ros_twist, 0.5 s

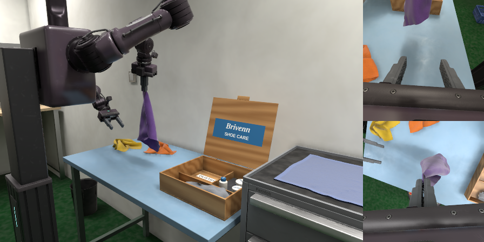R 409 -49 415, 17 26 -95, 38 -91 -18, 2. L 403 205 192, 0 -85 -53, -100 0 0, 60. Base. Camera -363 -1035 523, 71 68 -21, 69 -72 0

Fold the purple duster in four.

right_twist: {linear: {x: 0.000, y: 0.000, z: 0.000}, angular: {x: 0.00, y: 0.00, z: 0.00}}
right_gripper: {position: 0.000}
left_twist: {linear: {x: 0.000, y: 0.000, z: 0.000}, angular: {x: 0.00, y: 0.00, z: 0.00}}
left_gripper: {position: 0.060}
cmd_vel: {linear: {x: 0.000, y: 0.000}, angular: {z: 0.000}}
